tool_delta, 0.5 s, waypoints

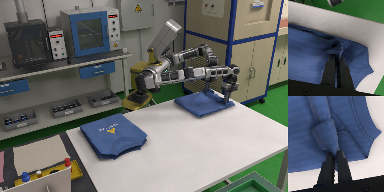R 519 808 1583, -15 98 -8, 87 17 47, 8. L 425 806 1754, -15 99 -8, 86 17 48, 5. Base. Camera 854, -1 43 90, 100 3 0

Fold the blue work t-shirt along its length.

R500501503496500499499 L500507503496500500499 B500500500
